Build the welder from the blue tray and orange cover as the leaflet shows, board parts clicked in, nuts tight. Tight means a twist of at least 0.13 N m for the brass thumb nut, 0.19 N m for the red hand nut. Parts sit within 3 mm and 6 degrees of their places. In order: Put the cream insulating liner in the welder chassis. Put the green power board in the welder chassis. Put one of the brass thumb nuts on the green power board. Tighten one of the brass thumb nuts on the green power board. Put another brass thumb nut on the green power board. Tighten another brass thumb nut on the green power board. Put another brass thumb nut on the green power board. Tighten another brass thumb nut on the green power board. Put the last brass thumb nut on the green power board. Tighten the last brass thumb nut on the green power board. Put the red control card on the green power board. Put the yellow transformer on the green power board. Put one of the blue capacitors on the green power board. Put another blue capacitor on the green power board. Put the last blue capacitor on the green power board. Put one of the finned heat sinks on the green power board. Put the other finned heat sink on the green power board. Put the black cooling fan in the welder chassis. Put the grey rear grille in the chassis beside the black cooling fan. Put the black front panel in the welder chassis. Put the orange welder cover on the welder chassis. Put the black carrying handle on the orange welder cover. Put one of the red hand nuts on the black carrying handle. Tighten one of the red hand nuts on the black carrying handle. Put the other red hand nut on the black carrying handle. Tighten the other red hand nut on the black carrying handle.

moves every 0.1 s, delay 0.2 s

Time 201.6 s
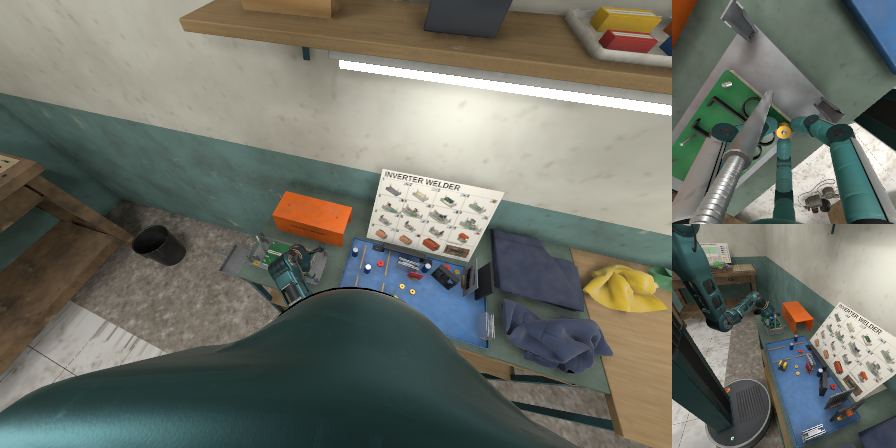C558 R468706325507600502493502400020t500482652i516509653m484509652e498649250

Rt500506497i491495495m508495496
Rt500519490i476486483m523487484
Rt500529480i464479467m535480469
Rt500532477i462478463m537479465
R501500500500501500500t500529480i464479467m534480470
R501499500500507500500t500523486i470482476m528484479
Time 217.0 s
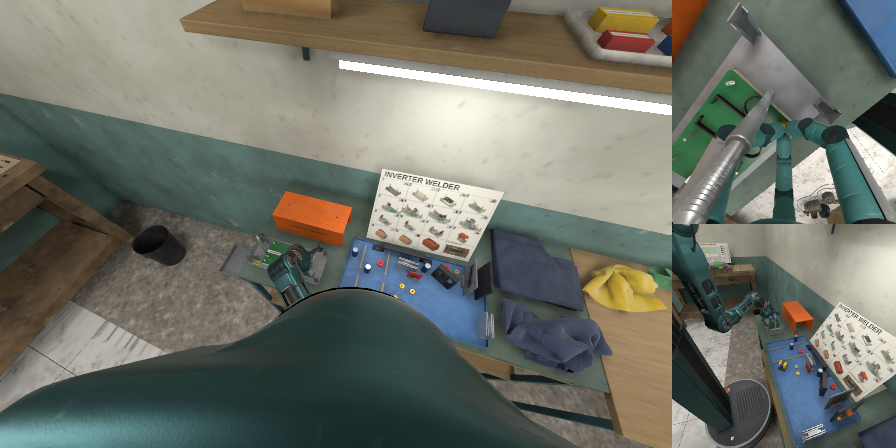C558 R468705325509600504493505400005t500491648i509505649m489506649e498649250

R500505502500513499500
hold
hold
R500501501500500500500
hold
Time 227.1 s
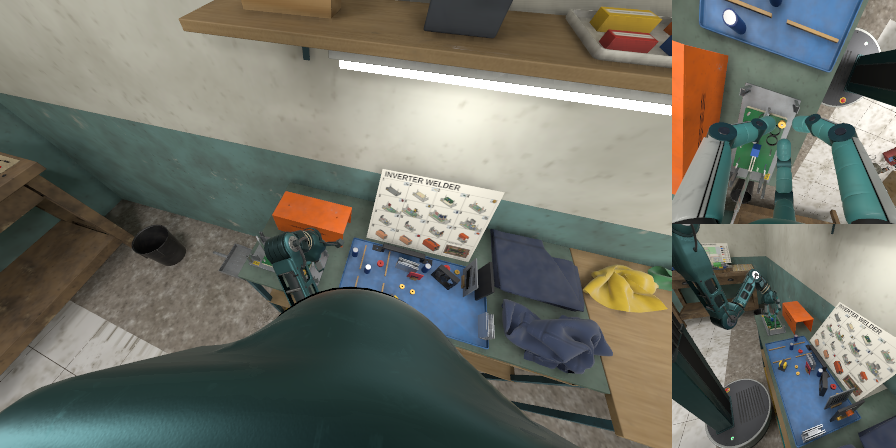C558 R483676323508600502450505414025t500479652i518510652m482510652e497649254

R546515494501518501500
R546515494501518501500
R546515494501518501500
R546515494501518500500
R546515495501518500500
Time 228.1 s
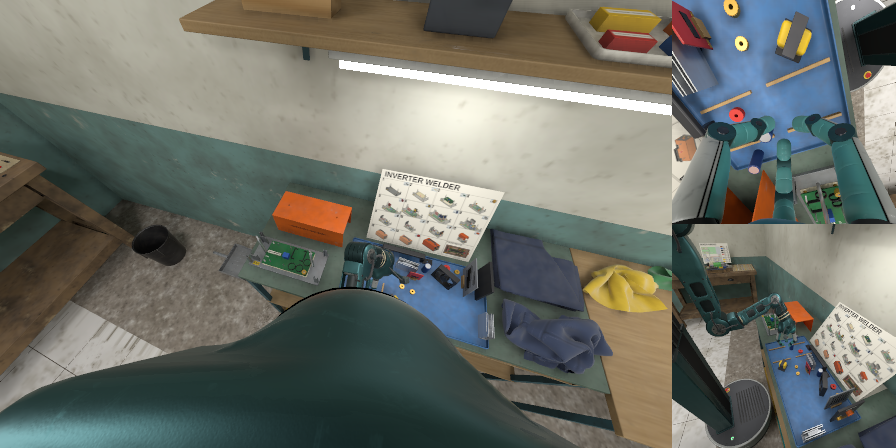C558 R532692317502600500407502463025t500479652i518510652m482510652e503649248

R542513495500517500500
R536512496500514500500
R524512498500509500500
R513512499500505500500
R505508499500502499500
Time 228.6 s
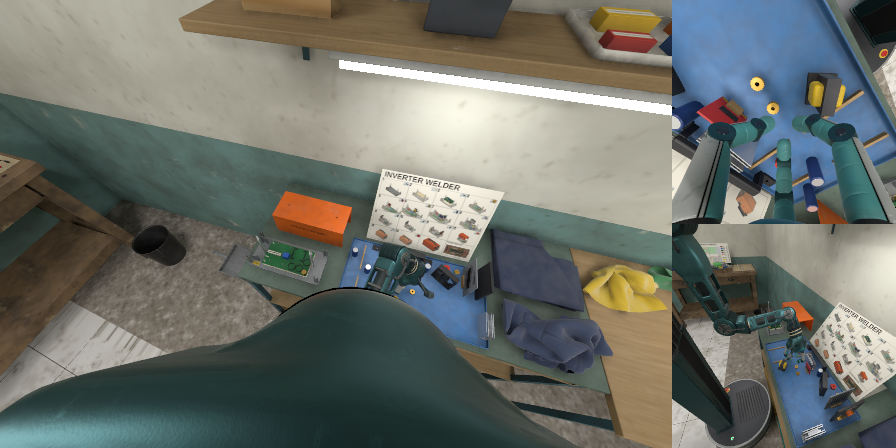C558 R557701314499600500400499498025t500479652i518510652m482510652e508648256

hold
hold
hold
hold
R500497500500494500500
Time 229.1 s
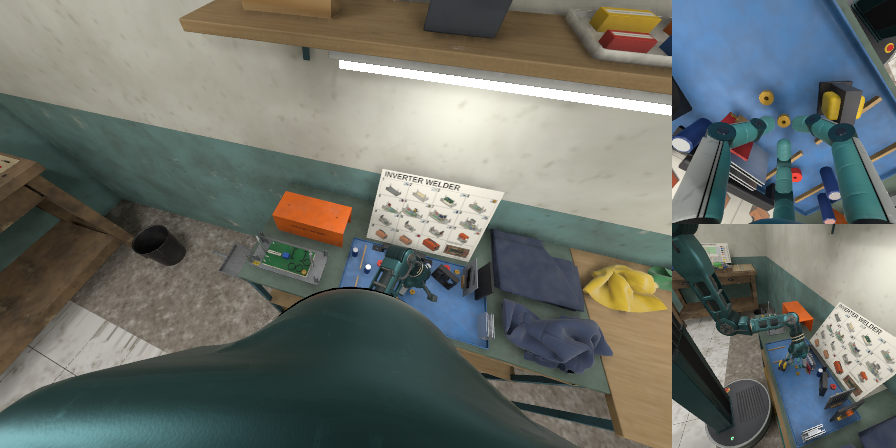C558 R561704313500600500400500502025t500479652i518510652m482510652e510648257

R500495500500487500500
R500495500500485500500
R500497499500486500500
R501501499500490500500
R501505500500494500500
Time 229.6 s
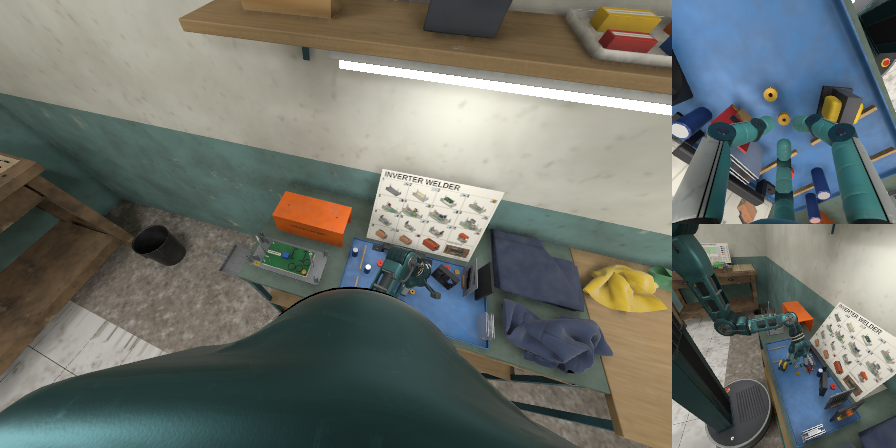C558 R561702314500600500401500487025t500479652i518510652m482510652e509648255

R500505500
hold
hold
hold
hold
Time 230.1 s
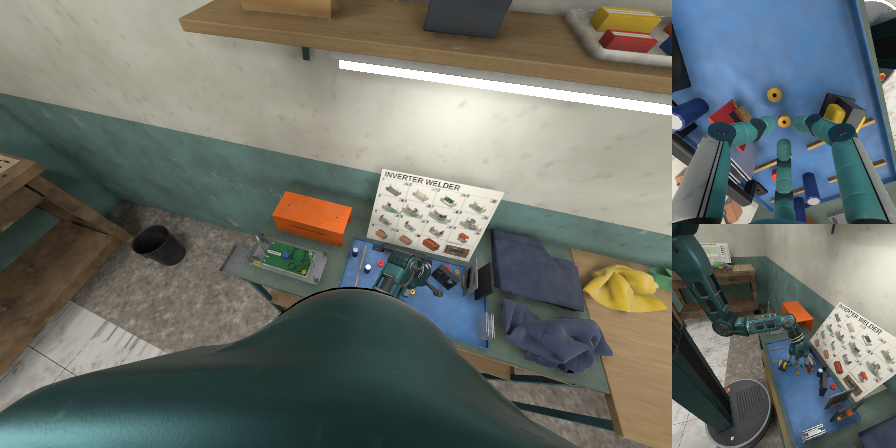C558 R561704313500600500403500477025t500479652i518510652m482510652e508649254

R500507499
R500514499
R500514499
R500511500501499499500
R500506500
R500502500500500500500
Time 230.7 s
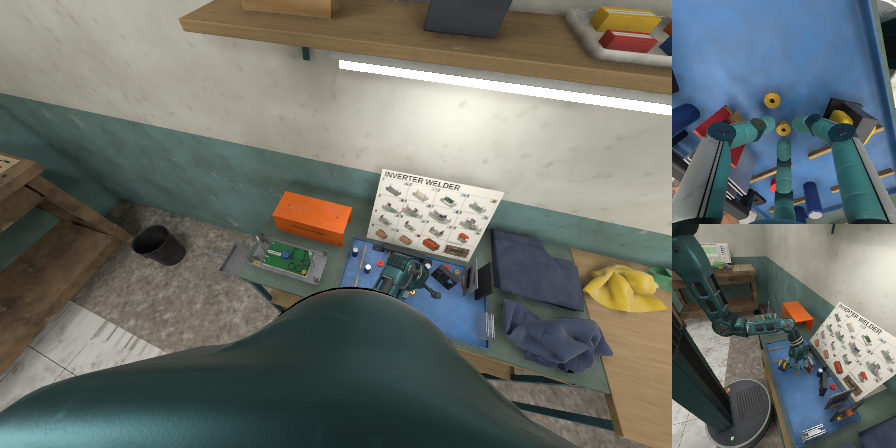C558 R561709313500600500403500477025t500479652i518510652m482510652e508649254

R500500500
Rt500504500i496497500m504498500
hold
Rt500504500i495497500m504497500
Rt500504501m503498500
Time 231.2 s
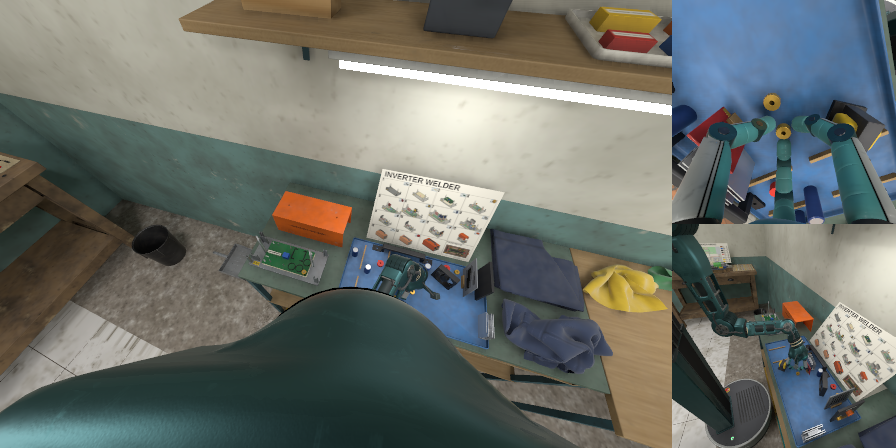C558 R561710313500600500403500476022t500481652i516509653m483510653e508649253

Rt500507497i490494495m510494495
Rt500517490i477487484m523487484
Rt500522486i472484478m529483478
Rt500518489i476486482m524486482
Rt500520488i474485481m527484480
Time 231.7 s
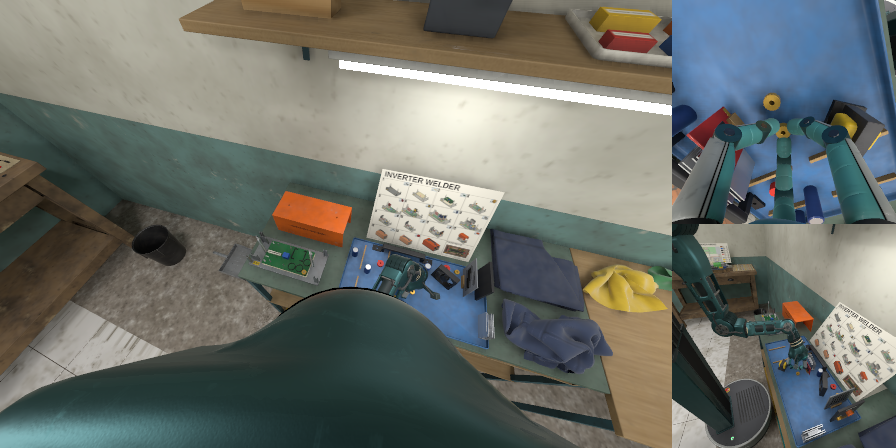C558 R561710313500600500403500476012t500485651i511506651m487507652e508649253

Rt500523486i472484478m529483477
Rt500524485i471483476m531482475
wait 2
R500484500
R499467500
R492457501500499500500
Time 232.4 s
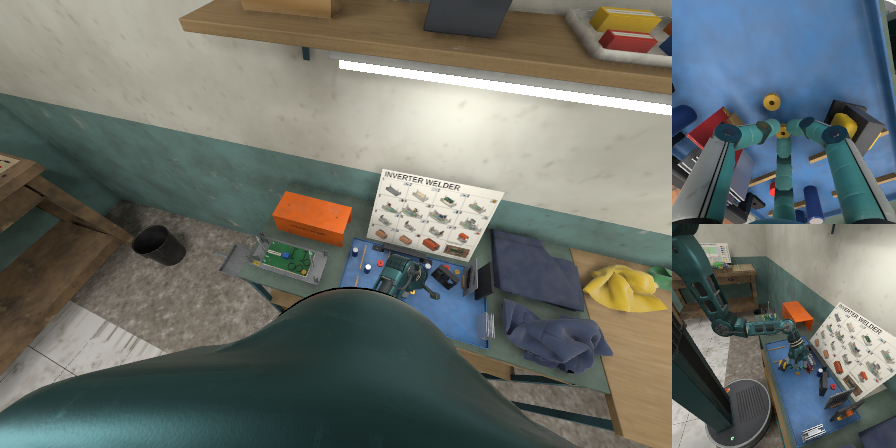C558 R561709313500600500403500476011t500486651i511506651m487507651e508649253

R484456503500497500500
R469466506500493500500
R456478509499489500500
R450485510499488501500m531481474
R448488510500488501500
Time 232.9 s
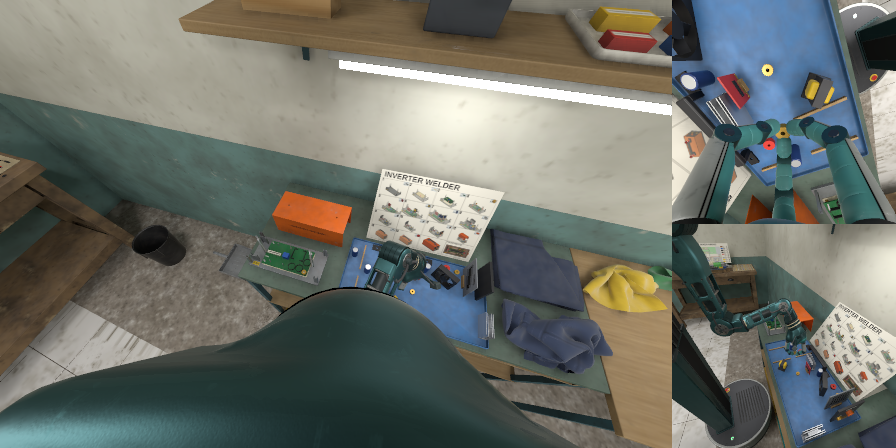C558 R551689315501600501405501469011t500486651i511506651m487507651e506649252

R448489510500488501500
R448489510500488501500
R448489510500488501500
R448489510499489501500
R448489510499489501500
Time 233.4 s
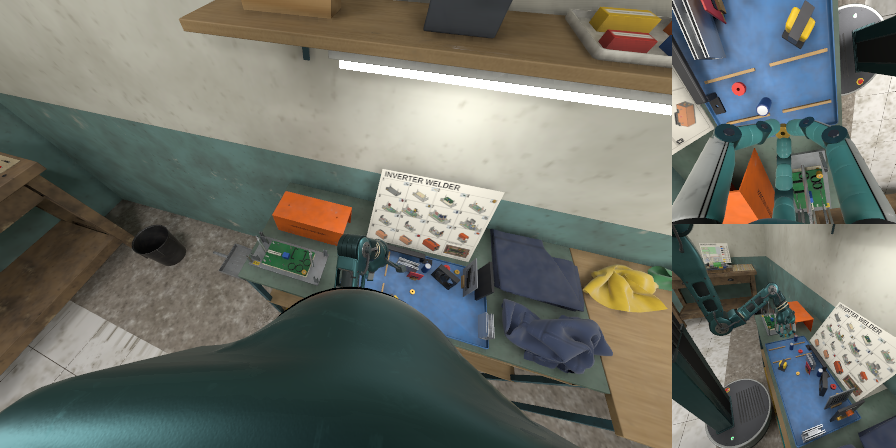C558 R523682320501600501414501448011t500486651i511506651m487507651e503649249

R448489511500488501500
R448489511500488501500
R448489510500488501500
R448489510500488501500
R448488510500488501500
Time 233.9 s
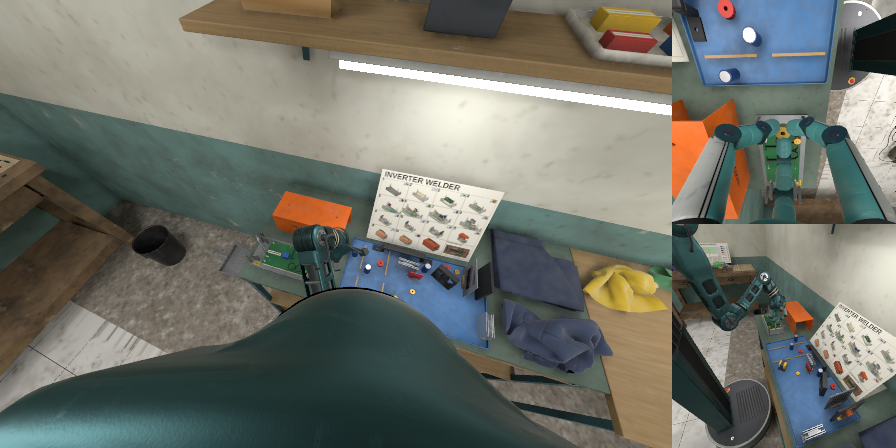C558 R495675325501600500428501431011t500486651i511506651m487507651e499649256

R448488511500488501500
R448489510500488501500
R448489510500489501500
R449488510500489501500t500525484m531481473
R449488510500488501500
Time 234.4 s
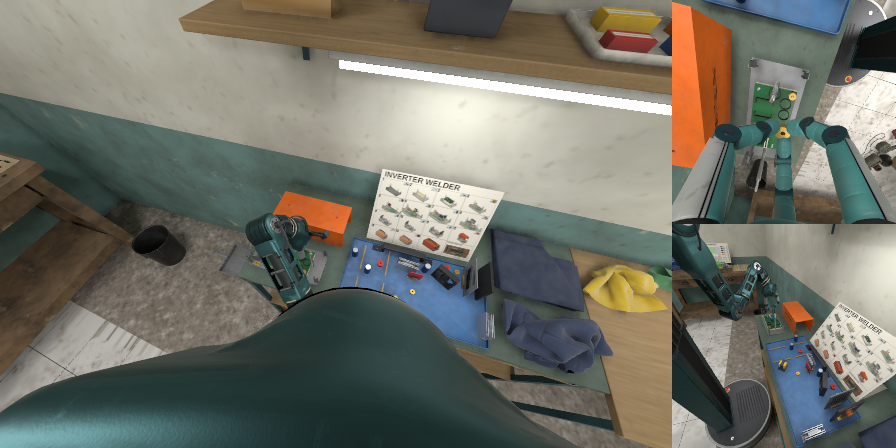C558 R466669330501600501445501416011t500486651i511506651m487507651e488645266

R449489510500488501500
R449490510500488500500i470483476m532481473
R451495509500488500500m532480473
R463513507500492501500m532480473
R478530504500496501500m532480473
